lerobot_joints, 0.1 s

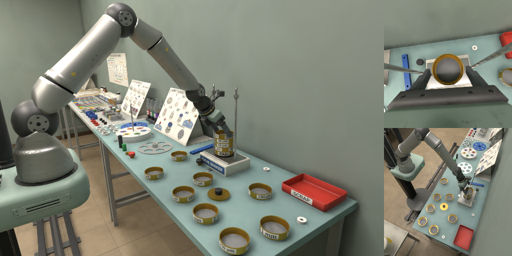R joints -3 40 -3 99 -9 6 13, 704 0 163, 57 -4 -82, -6 -100 0, 88. Torso joints 579. Base. Camera 44 -810 500, 51 81 -29, 84 -54 -3
{"j1.pos": -3.2, "j2.pos": 40.2, "j3.pos": -3.1, "j4.pos": 99.5, "j5.pos": -9.2, "j6.pos": 5.6, "j7.pos": 13.5, "grip.pos": 80, "t1.pos": 578.9, "forward.pos": 0.0, "left.pos": 0.0, "turn_left.pos": 0.0}

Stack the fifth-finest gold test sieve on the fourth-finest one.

{"j1.pos": -2.2, "j2.pos": 35.4, "j3.pos": -2.6, "j4.pos": 105.8, "j5.pos": -9.4, "j6.pos": 4.0, "j7.pos": 13.0, "grip.pos": 80, "t1.pos": 578.9, "forward.pos": 0.0, "left.pos": 0.0, "turn_left.pos": 0.0}
